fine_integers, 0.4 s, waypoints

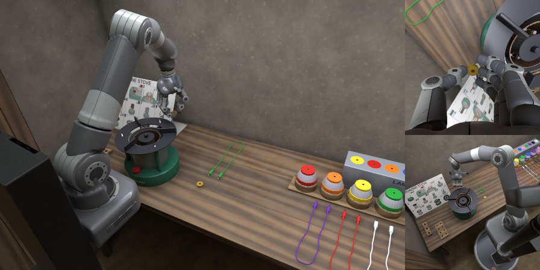R 630 173 1037, 1 1 -100, -88 48 0, 23, tips 0 -23 175, 30 17 177, 0 23 179, -30 19 177. Base. Camera -260 -678 1764, 64 50 -58, 57 -82 -8
63006,17311,103709,-15962,26854,79,2282,0,-2316,17535,3035,1660,17692,0,2296,17867,-3034,1851,17685,0,0,0

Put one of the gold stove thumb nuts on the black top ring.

57841,20996,107130,-19908,24243,34,788,0,-1881,17387,3034,1672,17687,0,1549,17666,-3034,1935,17684,-2,0,1
